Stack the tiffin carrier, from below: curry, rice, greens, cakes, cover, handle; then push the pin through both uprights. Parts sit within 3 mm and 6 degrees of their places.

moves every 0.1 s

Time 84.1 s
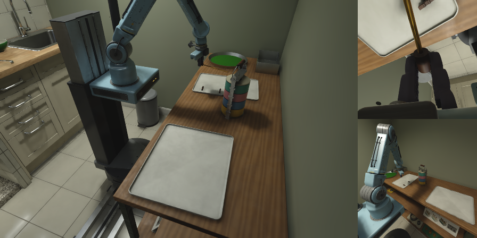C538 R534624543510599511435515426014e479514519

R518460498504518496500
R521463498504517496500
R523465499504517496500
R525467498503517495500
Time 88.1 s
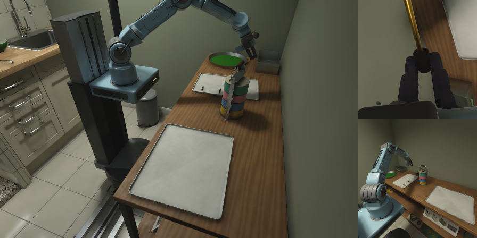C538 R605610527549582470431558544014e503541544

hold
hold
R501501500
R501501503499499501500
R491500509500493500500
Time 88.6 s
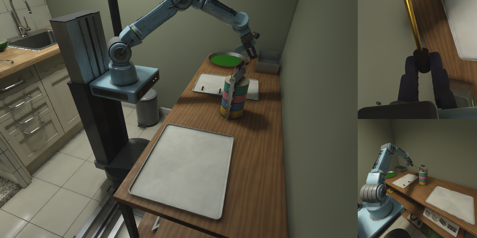C538 R605610527549582470431557544014e503542544

R480499516500485500500
R474499517500482500500
R477499514500485500500
R496500505500498500500
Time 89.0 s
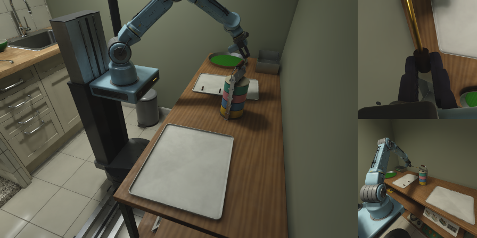C538 R596610533555582482423558526014e495531541

R517500496500511501500
R527502490500518501500
R528500487501518499500
R527500485501517499500
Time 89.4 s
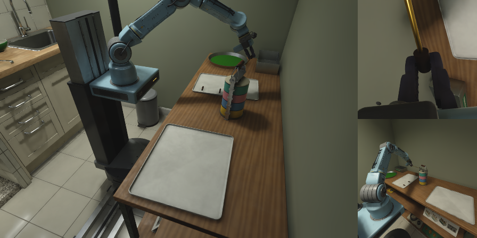C538 R604610528549582470430557542014e503541545

R526501484500517499500
R523501484500516499500
R521500484500515499500
R511500494500506499500
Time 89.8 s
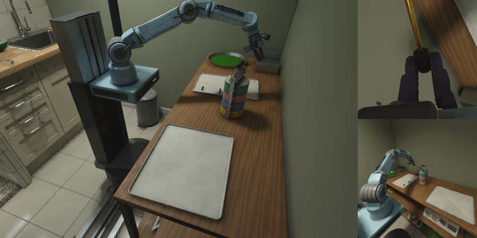C538 R614610520540582458443557559014e513558542

R496501508500494499500
R485499519501486499500e482464507
R480499522501483500500e478460504
R478500521500483501500
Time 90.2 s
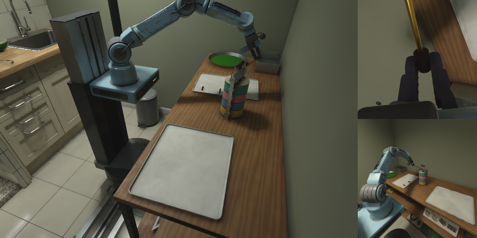C538 R609610525547582466435558549014e507547544

R475500520500482500500
R474499519500482500500
R472499517500482501500
R479499512501487501500
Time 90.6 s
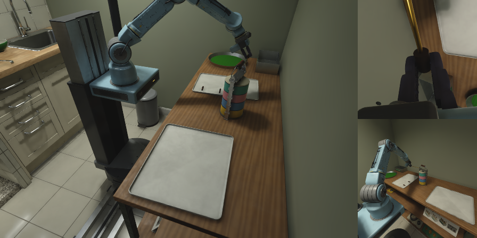C538 R598610533554582480423558528014e497533542

R501500502501502500500
R521501493500514500500
R528502488500518501500
R527500486501518500500
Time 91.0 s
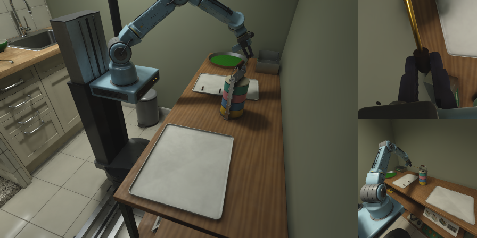C538 R603610531551582474427557538014e501539544

R525500481500519500500
R524501481499518500500
R521501482499516499500
R518500483500515499500
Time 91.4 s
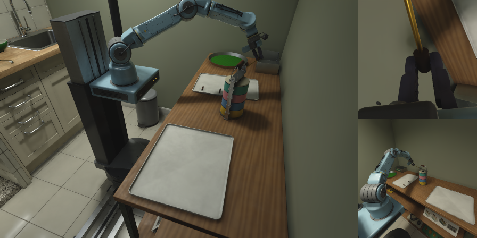C538 R613610523542582461440557556014e511555544

R507499493500506500500
R493501508500493500500
R483497518500486499500
R479499520500483500500
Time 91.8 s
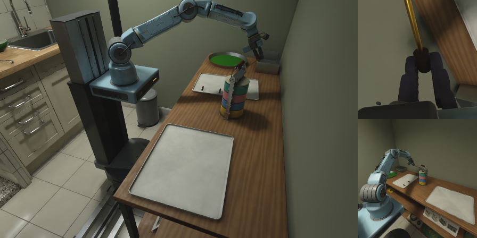C538 R612610524544582463438558554014e509553544

R480501517500485500500
R487500511500491500500
hold
hold
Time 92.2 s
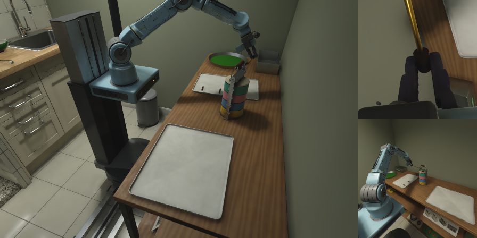C538 R606610529549582470431558544014e504543546

hold
R503499505
R507499509
R505494508500497501500
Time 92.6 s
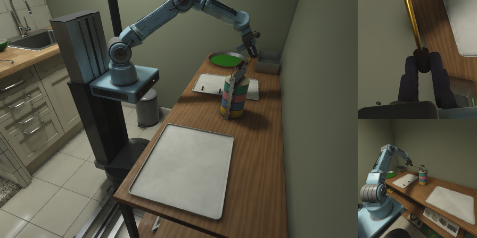C538 R608610531549582470431557544014e505545546

R500487501501494502500
R495479494502490503500
R492474490503486505500
R488474485503484506500
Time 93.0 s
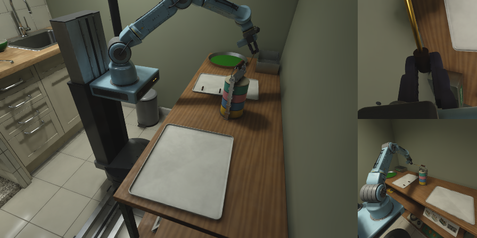C538 R606602530548585479422553534014e502539539

R486478481502483507500
R484483479502483507500e490482462
R484485477502483507500
R483488477501483507500
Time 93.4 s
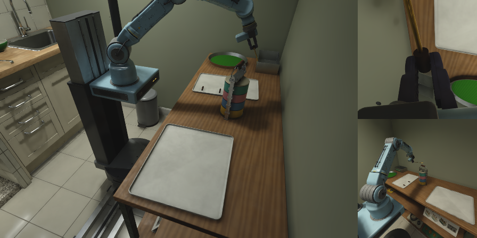C538 R599593520543590493411544514014e498531523

R483490478500482507500
R483491478500482506500
R483492477500483507500
R483494477499483507500
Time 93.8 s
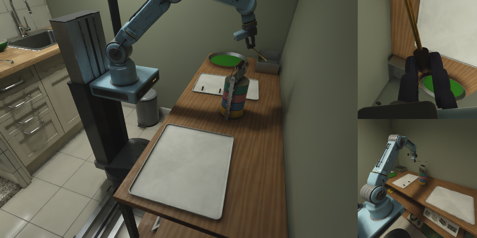C538 R592589511534594504407534490014e494527512

R483495477498482507500
R483495477498482506500
R483496477498483506500
R483497478497483507500
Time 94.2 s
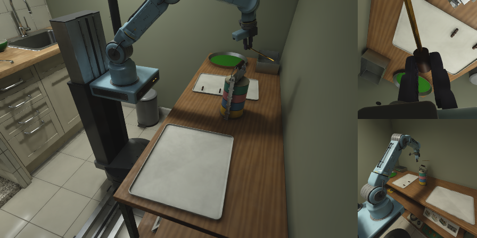C538 R584587500523597509410525464014e492527504

R483498478497483506500
R484498477496483506500
R484498477496483506500
R484499478496483505500
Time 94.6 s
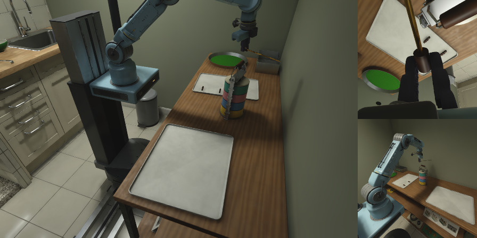C538 R577586491511599508421514441014e491527499

R483500477495482505500
R484499477495483505500
R485500477495483504500
R484500476494482504500
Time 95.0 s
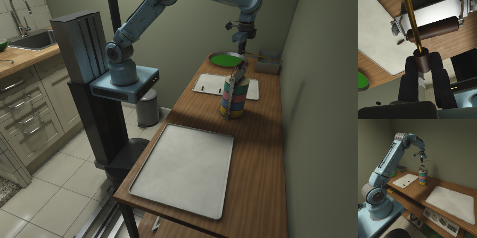C538 R570586480503600503439504421014e489526495

R483500477494483504500
R485501477494483503500
R485502476493483503500
R484501476493483502500
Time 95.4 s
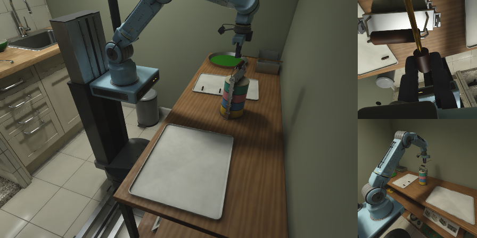C538 R563586470498600493462493408014e485524492

R485502477493483502500
R485502476493483502500
R485502476493483501500
R485503476493483500500
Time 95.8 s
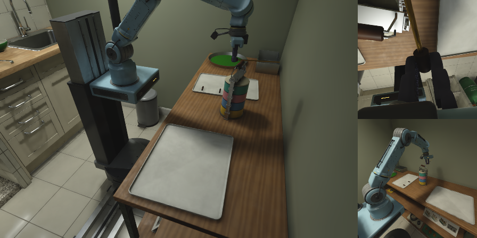C538 R556587459498598483487483402014e480520490

R486503476493483500500
R486504476493482500500
R485505477494483499500e482491490
R485505477494483498500
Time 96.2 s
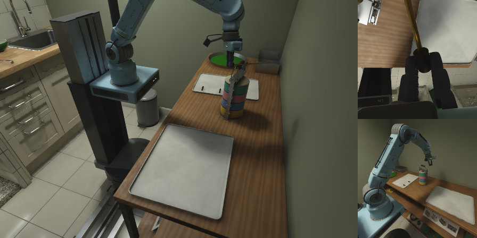C538 R550589449505596473513473405014e473517487

R485506475493483498500
R486507476493483498500
R486508477494483498500
R486509476494483497500
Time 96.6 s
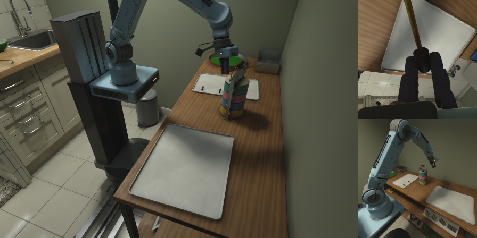C538 R543592438515593466537463415014e466514483

R485510475494483496500
R485512476494483495500
R486515476494483495500
R487518477495483495500
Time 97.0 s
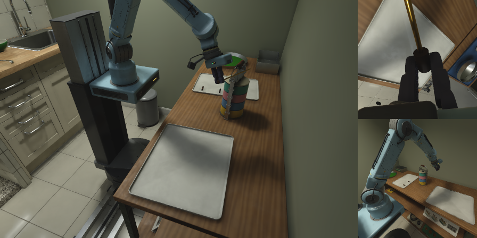C538 R537598428530588464555453431014e458513478

R487521479495483495500
R490524483496484495500
R493525488496485495500
R496521493497489496500
